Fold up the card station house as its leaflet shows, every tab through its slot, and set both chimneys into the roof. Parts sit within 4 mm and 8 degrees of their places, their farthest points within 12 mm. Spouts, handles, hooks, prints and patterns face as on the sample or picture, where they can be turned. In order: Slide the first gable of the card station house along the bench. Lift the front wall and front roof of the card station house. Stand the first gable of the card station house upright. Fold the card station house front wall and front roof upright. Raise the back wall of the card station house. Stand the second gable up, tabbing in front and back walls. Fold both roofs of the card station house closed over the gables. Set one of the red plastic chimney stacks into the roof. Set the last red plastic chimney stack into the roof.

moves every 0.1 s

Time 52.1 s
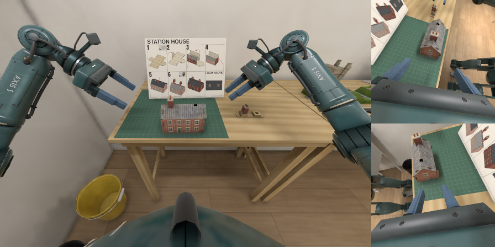C541 R540558352430571499499500600044e603556292 L454550338573568509511501401110e388561281 E500541

R546516514500501500500
R547517513
R547518513499501500500
R545517514
R536513511
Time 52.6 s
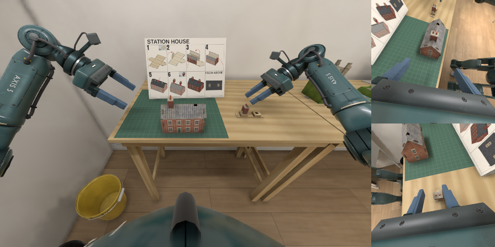C541 R566567359429571500500501600044e607555289 L454550338573568509511501401110e388561281 E500541

R525509507
R512505504
hold
hold
hold
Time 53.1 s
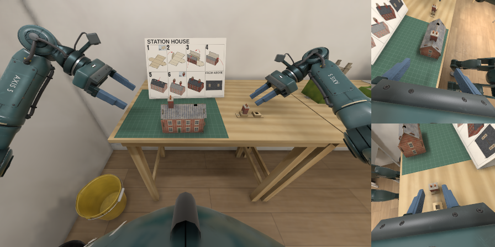C541 R572570361430571500500501600044e606553290 L454550338573568509511501401110e388561281 E500541

R495508500500501500500
R490515500
R488518499
R489516499
R491515500
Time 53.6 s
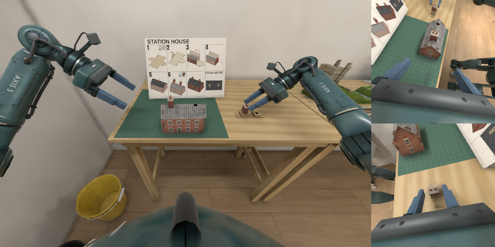C541 R568576361430571500501500600044e607558288 L454550338573568509511501401110e388561281 E500541

R492512500
R495507500
hold
hold
R500500500500500500479
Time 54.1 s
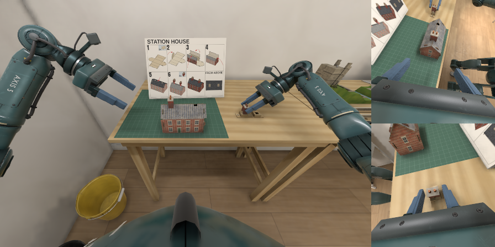C541 R566580361430571500501500600043e606560288 L454550338573568509511501401110e388561281 E500541

hold
hold
hold
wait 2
R500499500500500500494
R499491499
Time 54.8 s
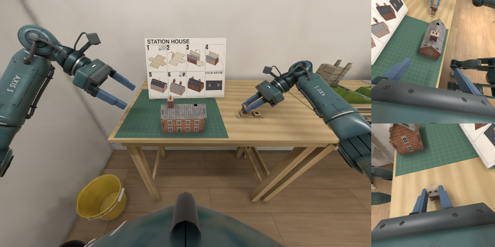C541 R566579361430571500501501600027e606560288 L454550338573568509511501401110e388561281 E500541

R497482499
R492474497
R485470496
R478467494
R471466492
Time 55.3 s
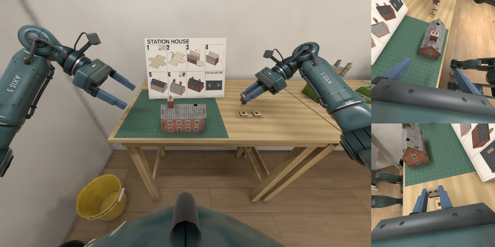C541 R558564359430571500501500600027e606555290 L454550338573568509511501401110e388561281 E500541

R465468489500499500500
R461471488500498500500
R456477487
R454483486500498501500
R453489485
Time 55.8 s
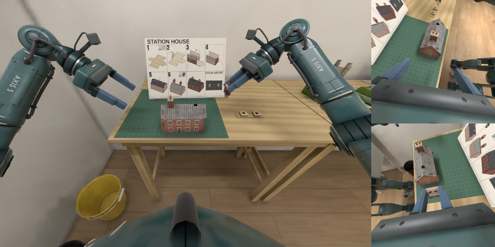C541 R535551352430571498498500600027e601552294 L454550338573568509511501401110e388561281 E500541

R453494484e484506509
R453499485
R455502487
R460504490
R467504493
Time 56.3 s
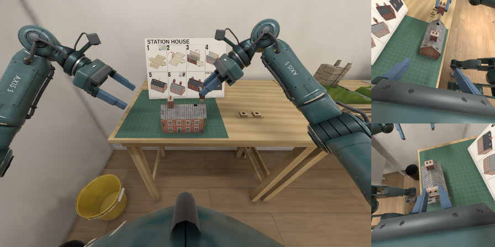C541 R512552345430571498498500600027e592555299 L454550338573568509511501401110e388561281 E500541

R480502497
hold
R500500500
hold
hold
R500502500500500499500
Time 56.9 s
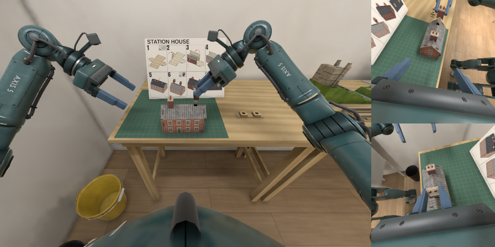C541 R508552345430571498498500600027e589555300 L454550338573568509511501401110e388561281 E500541

R500505500501500499500
R500506500501500499500
R500506500
R500506499
R500506499
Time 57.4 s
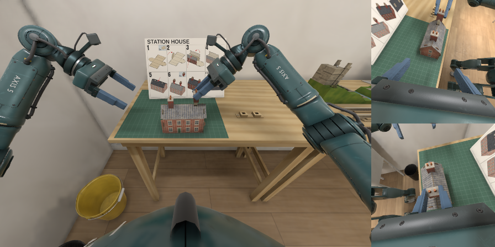C541 R508555345431572499498499600027e590556299 L454550338573568509511501401110e388561281 E500541

R500505500
R500505500
R500506500
R500506500
R500506500
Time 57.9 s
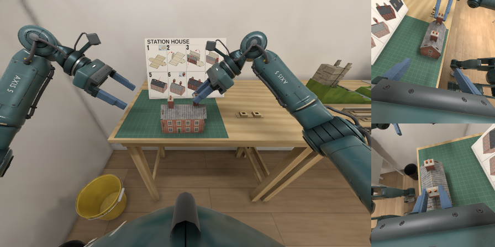C541 R508558344431572499498500600027e590558299 L454550338573568509511501401110e388561281 E500541

R500506500
R500506500
R500505500
R500505500
R500505500
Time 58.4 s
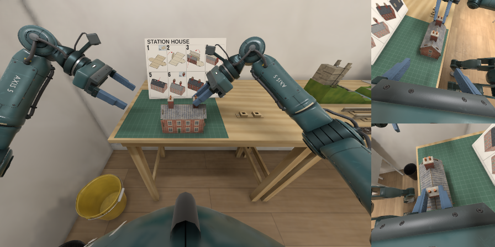C541 R508560344430572499498499600027e591560298 L454550338573568509511501401110e388561281 E500541

hold
R500500500
hold
hold
hold
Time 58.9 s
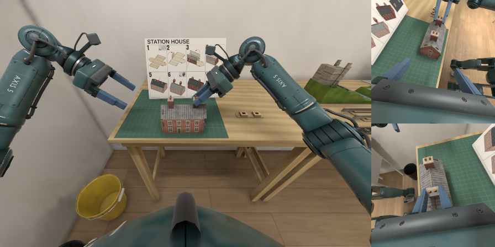C541 R508560344431572499498499600027e591559298 L454550338573568509511501401110e388561281 E500541

hold
hold
R500500500500500500517
hold
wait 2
R501499500
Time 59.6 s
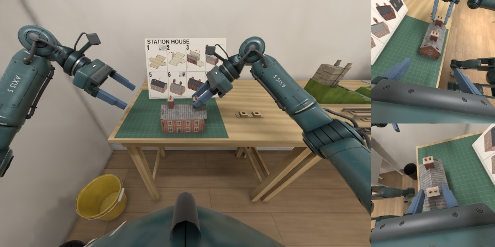C541 R508560344431572499498499600044e591559298 L454550338573568509511501401110e388561281 E500541

R505496500
R510490500
R518484499
R525478498
R531476495
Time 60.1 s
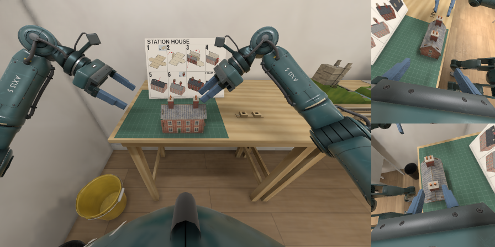C541 R516554344430572499498499600044e595556297 L454550338573568509511501401110e388561281 E500541

R534475491
R537475488
R536476488
R529481490
R519487494
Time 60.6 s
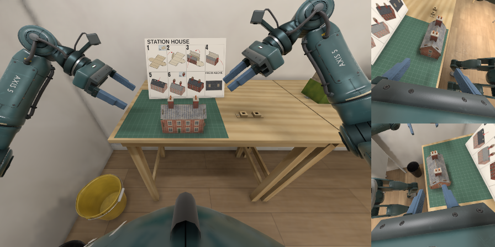C541 R534541339430572499498499600044e604551292 L454550338573568509511501401110e388561281 E500541

R510494497
hold
hold
hold
hold
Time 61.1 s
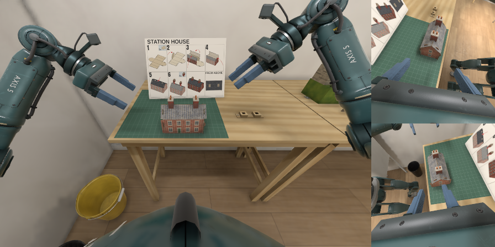C541 R536540338430572499498499600044e605550291 L454550338573568509511501401110e388561281 E500541

hold
hold
hold
hold
hold
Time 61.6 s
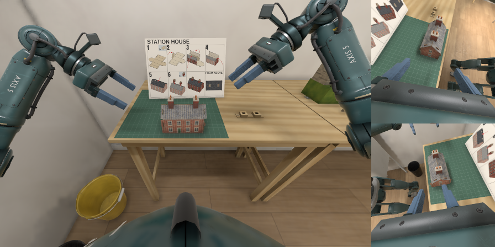C541 R536540338430572499498500600044e605550291 L454550338573568509511501401110e388561281 E500541

done
